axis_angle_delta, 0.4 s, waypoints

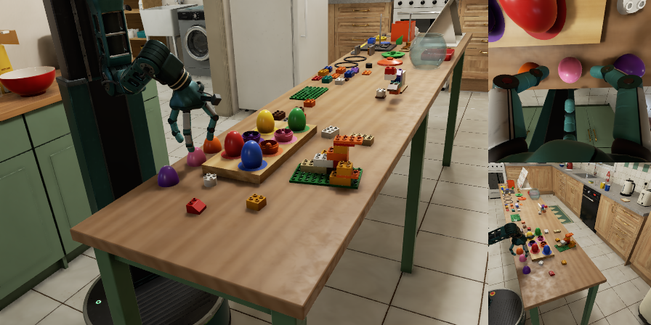R 322 67 67, 0 0 -100, -18 -98 0, 75, tips 0 -46 152, 40 23 152, -40 23 152. Base. Camera 1286 -474 487, -74 53 -41, 61 79 -8

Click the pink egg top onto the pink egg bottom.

position: 0.0 0.0 -4.6; rotation: -0.76 -0.63 0.15 0.5; gripper: 6.0; thumb: 0.0 0.8 0.0; index: -0.7 -0.5 0.0; middle: 0.7 -0.4 0.0
